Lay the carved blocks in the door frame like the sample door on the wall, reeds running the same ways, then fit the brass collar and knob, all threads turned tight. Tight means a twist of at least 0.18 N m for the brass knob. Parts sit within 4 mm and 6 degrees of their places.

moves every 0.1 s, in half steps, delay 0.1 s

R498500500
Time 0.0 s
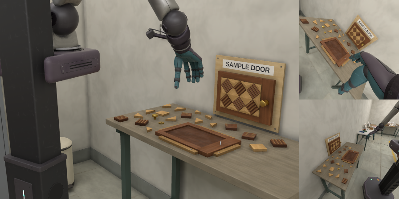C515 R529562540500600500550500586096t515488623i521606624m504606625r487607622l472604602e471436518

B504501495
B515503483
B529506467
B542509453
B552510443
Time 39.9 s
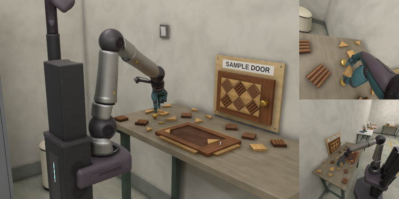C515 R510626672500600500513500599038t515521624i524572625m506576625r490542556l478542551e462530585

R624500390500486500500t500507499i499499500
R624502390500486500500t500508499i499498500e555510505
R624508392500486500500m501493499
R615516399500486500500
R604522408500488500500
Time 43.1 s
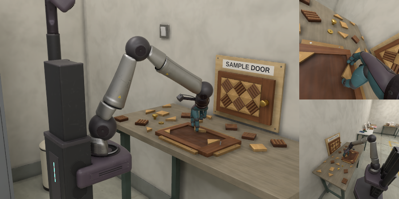C515 R554636634502600501497499600056t515513624i524582625m507585625r490540564l479539558e487538584

R500494498m499496500r500500502
Rl500500501
hold
R498498500
hold
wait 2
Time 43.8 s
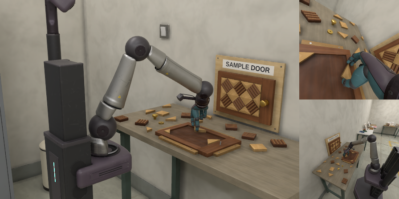C515 R554636634502600501497499600054t515513624i524581625m506581625r490540566l478539560e487537584

R498476498
R498454500t500498500i500501500m500502500
R495442515
R491446533
R484462564i500501500
R477478593500502500500
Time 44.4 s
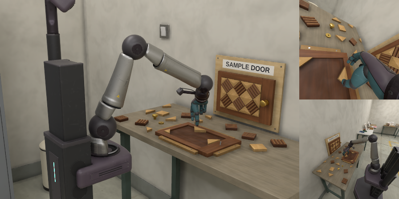C515 R554628637502600501497499600056t514511624i524582625m506583625r490540566l478539560e484536584

R470490623
R463496644500504500500
R459498657
R457498663500504502500
R457498665
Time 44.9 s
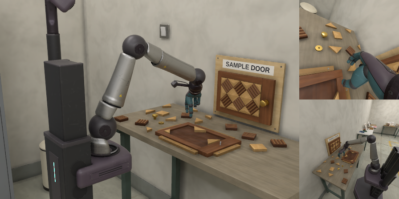C515 R549626661502600501498499600057t514511624i524583625m506583625r490540566l478539560e484537591

R457498665
R457498665500502500500
R459498665500504500500
R460498667e504546602
R458500667502504500500
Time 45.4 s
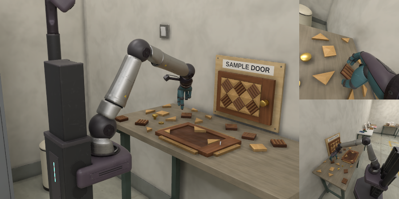C515 R541626694500600500500500600057t514511624i524583625m506583625r490540566l478539560e488543606

R457506665
R457512663502504500500
R462520650
R465526636
R470526611502502500500
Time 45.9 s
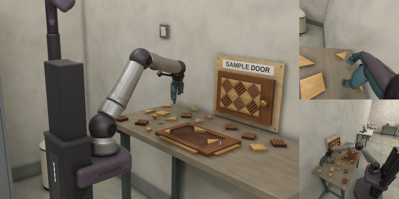C515 R534627727500600500503500600057t514511624i524583625m506583625r490540566l478539560e489556628

R478524586
R484518562
R490512539
R494506521
R497502510
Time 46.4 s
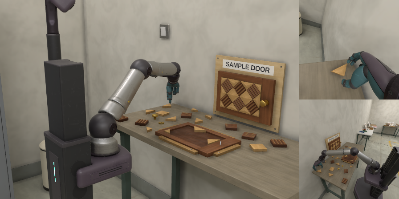C515 R529632745500600500503500600057t514511624i524583625m506583625r490540566l478539560e489569641

hold
hold
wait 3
R502496496
hold
hold
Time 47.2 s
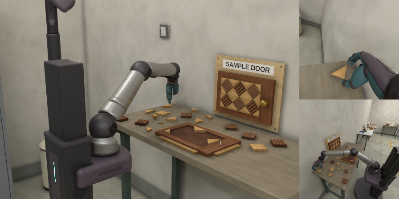C515 R529633747500600500503500600057t514511624i524583625m506583625r490540566l478539560e489570642

hold
hold
R500512496
R500528496500502500500t501504500i500496500m500496500
R500538496i500498500m500498500r500501500l501500499
R500538498i500497500m500496500l501500500
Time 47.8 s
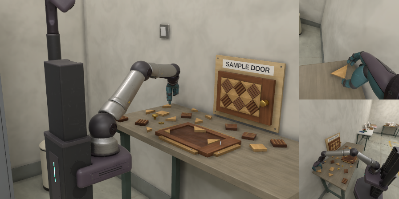C515 R529635747500600500504500600054t515512624i524581625m506581625r490540566l478539560e489570642

R500526498500500500500t500504500i500498500m500498500
R500516498t500504500i500495500m500496500
Rt500504500i500495500m500496500
Rt500504500i500495500m500496500
Rt500499500i499500500m500496500
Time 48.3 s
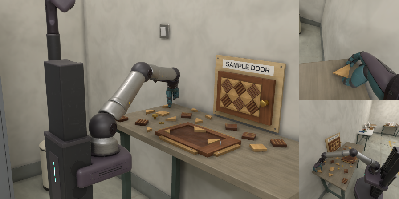C515 R529640747500600500504500600043t515518625i524576626m506576625r490540566l479539560e489572643

R500500496t500503500i499498500m501500500
Rt500508498i499496499m500498499r500500498l500500498
Rt501514498i499493499m500497499r500500497
Ri499493499m500496499l500500497
R500494498t501513498i499491499m500495499r500500497
R500474498i499490499r500500497l501501498
R500454496i499489498m500495499l501501498
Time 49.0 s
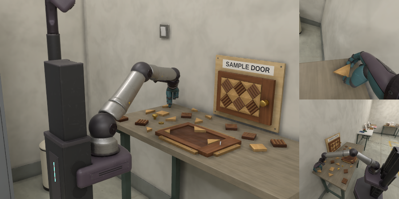C515 R529640746500600500504500600038t515521624i524576625m506573624r490540563l479539557e489572643

R502442484500506500500r500500497l501501498
R509440465500512500500t501510498i499491499m501497500l500500498
R518442436500524500500t501509498i498493499m501499500r500501497l500500498
R530446409500534500500t501508498l500500498
R537460380500546500500t501506499i498494499m501500500r500501498l500500498
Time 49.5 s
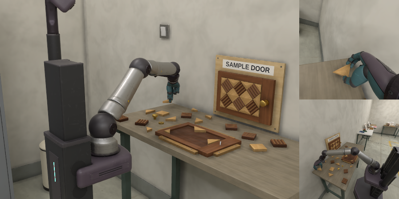C515 R531630742500600500510500600037t515522624i525575626m506572624r490540559l479540554e487565639

R543476359500554500500t501505499r499501499l500501499
R548490345500560500500r499502499e437414426
R549496339500562500500t501506499
R549498339498562500500t501507499r500501500
R551498336498562500500t501508499i498492499
